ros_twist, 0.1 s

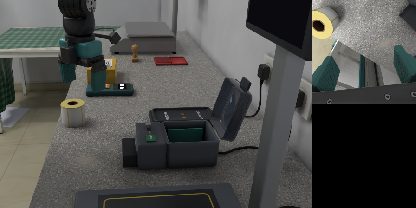R 422 243 165, 0 -1 -100, 75 -66 1, 94. Camera 508 -539 453, 11 91 -41, 99 -11 2

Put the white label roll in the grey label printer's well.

twist: {linear: {x: -0.112, y: 0.212, z: -0.077}, angular: {x: -0.02, y: -0.01, z: 0.38}}
gripper: {position: 0.094}
